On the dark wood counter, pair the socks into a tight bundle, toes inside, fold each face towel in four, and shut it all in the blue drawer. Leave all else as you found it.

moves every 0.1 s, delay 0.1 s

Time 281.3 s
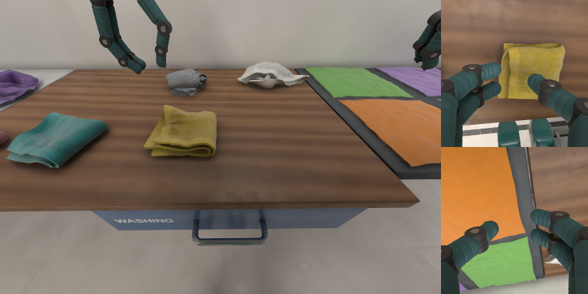C545 R585520321500598521401497517033t500474646i512524647m488524647e627450247 L462525333515599499599485500027t500523645i512478647m488478647e397465285 E500545

hold
hold
hold
B500499500
B500494500
B500488500
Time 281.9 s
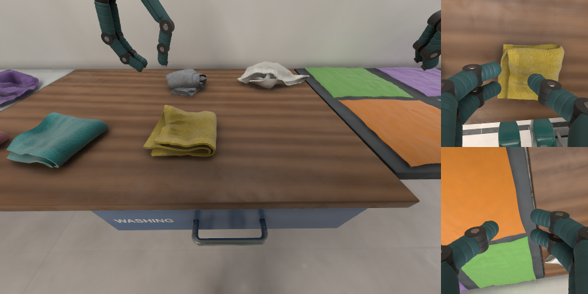C545 R586519321500598521401497517033t500474646i512524647m488524647e628450247 L463525333514599500599486500027t500523645i512478647m488478647e399465285 E500545

B501482500
L503500500 B501476501
B501472501
B501468501
B501466500
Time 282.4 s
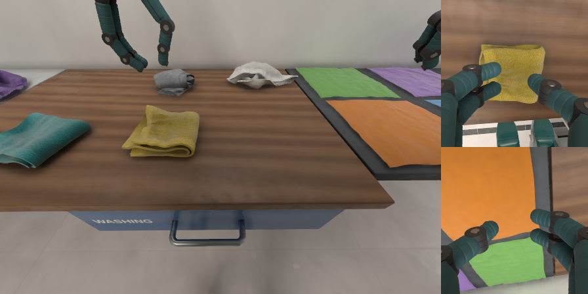C546 R592519321500598521401497516033t500474646i512524647m488524647e634450247 L470525333514599500599486500027t500523645i512478647m488478647e405465285 E500545

R501500500 B501465501
B501466501
B502467501
B502469500
B501473500
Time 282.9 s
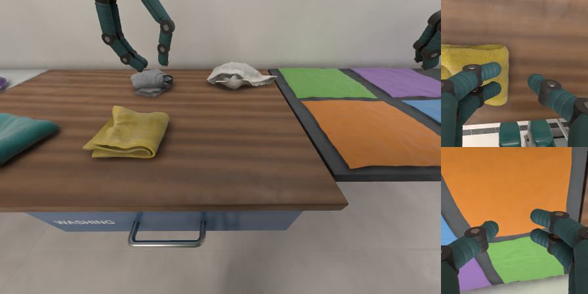C545 R594518318500598521401497516033t500474646i512524647m488524647e635449244 L471523330514599500599486500027t500523645i512478647m488478647e406463282 E500545

B500478501
B500483501
B500489500
B501495500
hold
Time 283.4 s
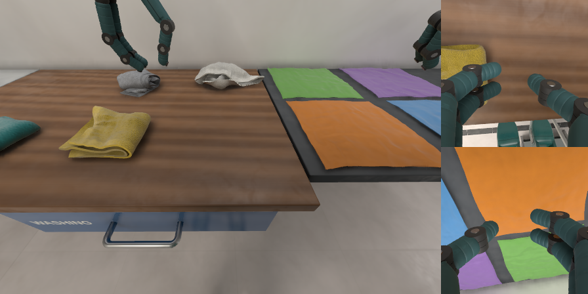C545 R590517317500598521401496516033t500474646i512524647m488524647e631448244 L467522329514599500599486500027t500523645i512478647m488478647e402462281 E500545

hold
L499500500
hold
hold
hold
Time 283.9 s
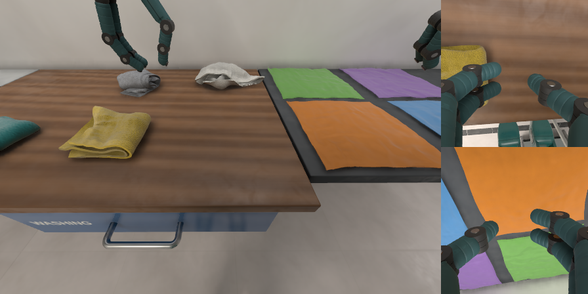C545 R589517317500598521401497516033t500474646i512524647m488524647e631448244 L467522329514599500599486500027t500523645i512478647m488478647e402462281 E500545

hold
R497501502501501501500 L501500501501501501500t500503500i500498500m500498500
R495502504501503501500 L502501503502503502500
R492503507502505502500 L503502505504506503500t500502500m500498500
R488504510503506503500 L503503507505507504500
R484505512504507505500 L504504508506509505500
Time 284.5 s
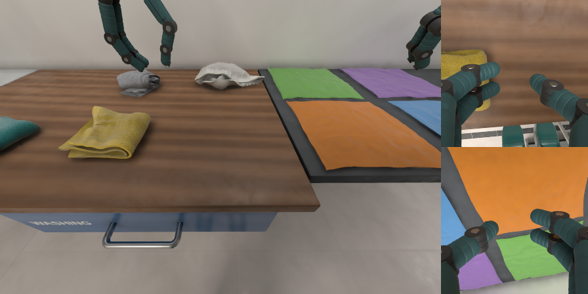C545 R587518319499597522402495520033t500474646i512524647m488524647e630449245 L467523331511599502599489495031t500525645i512477647m488477647e403462282 E500545

R482506514505509505500 L505504509507511505500
R481507515506510505500 L506504510508511506500
R481507515505509505500 L506505510508511506500
R482507514505509505500 L505505510507511506500
R481507515505510505500 L505504510507511506500
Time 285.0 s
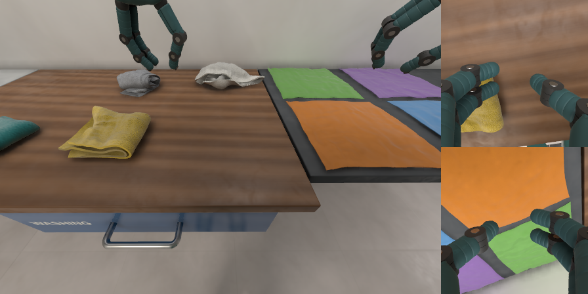C545 R577521327495595531408484535033t500474646i512524647m488524647e627453251 L470525336503599514597501475031t500525645i512476647m488476647e408461284 E500545

R481507515505510505500 L505504510508511506500
R481506515506509505500 L505505510508511506500
R481506514506509505500 L505505510508511506500
R481507514505509505500 L505504510508511506500
R481507515505510506500 L505505510507511506500
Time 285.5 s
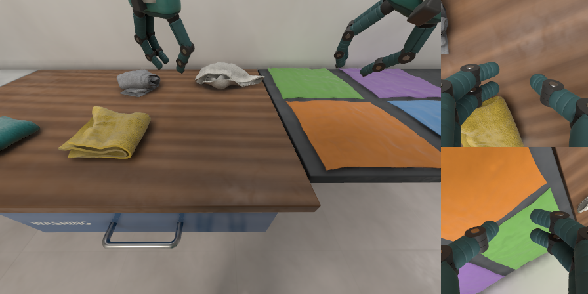C545 R567524335493591542417471548033t500474646i512524647m488524647e623458258 L472527342496596528589516457031t500525645i512476647m488476647e412461286 E500545

R481507515505510505500 L505505510507512506500
R482507515505509505500e488509513 L505505510508512506500
R481506515506509505500 L505505510508511506500
R481506515506510505500 L504505509507511506500
R481508514505510505500 L505505510507511505500
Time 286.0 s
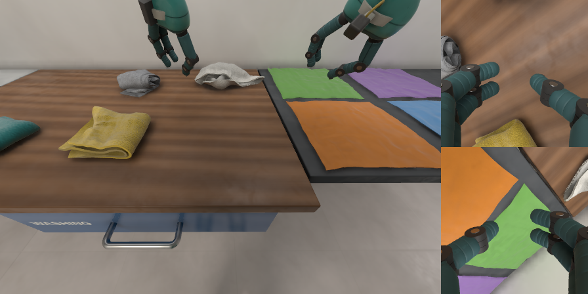C545 R557528344492585552431458559033t500474646i512524647m488524647e617464265 L475530347493590542575533442031t500525645i512476647m488476647e415462287 E500545

R481507514505509505500 L505505510508511505500
R481507515505509505500 L505505510508511506500
R481506515505510505500 L504505509508511506500
R481506515505510505500 L504504510508511506500
R481507515506509505500 L504505510507511506500
